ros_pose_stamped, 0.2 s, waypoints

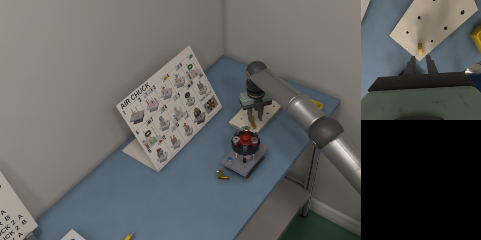R 737 18 73, 0 0 -100, -34 -94 0, 28. Base. Camera -197 790 1256, 64 -31 -70, -51 -85 -9
pose: {position: {x: 0.7371, y: 0.0184, z: 0.0730}, orientation: {x: 0.985, y: -0.174, z: 0.000, w: 0.000}}
gripper: {position: 0.0280}
base: {forward: 0.0000, left: 0.0000, turn_left: 0.000}

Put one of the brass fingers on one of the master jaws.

pose: {position: {x: 0.7369, y: 0.0183, z: 0.0600}, orientation: {x: 0.985, y: -0.174, z: 0.000, w: 0.000}}
base: {forward: -0.0001, left: 0.0002, turn_left: 0.000}
